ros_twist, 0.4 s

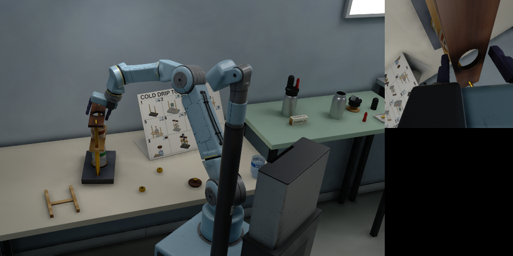R 671 -1 261, 22 22 -95, 66 68 32, 68. Base. Camera -628 1089 1159, 54 -69 -49, -76 -64 6

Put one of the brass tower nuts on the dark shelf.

twist: {linear: {x: -0.003, y: -0.002, z: 0.007}, angular: {x: 0.00, y: 0.00, z: 0.00}}
gripper: {position: 0.068}
cmd_vel: {linear: {x: 0.000, y: 0.000}, angular: {z: 0.000}}
